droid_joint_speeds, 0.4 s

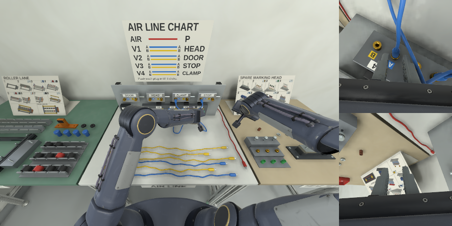R joints 31 4 27 104 -59 43 65, 503 -401 206, 55 -38 -75, 64 76 9, 25. L joints -36 61 6 71 -83 28 110, 633 -194 90, 74 -29 -61, 1 91 -42, 25. Torso joints 455. Base. Camera 57 -3 626, 74 -1 -67, -1 -100 0

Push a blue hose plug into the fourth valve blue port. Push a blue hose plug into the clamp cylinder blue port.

[-0.10, 0.02, 0.02, 0.04, -0.16, 0.22, 0.36, 0.77, -0.16, -0.54, 0.07, 0.56, 0.08, 0.30, 0.19, 0.77, 0.000, 0.000, 0.000, 0.000]
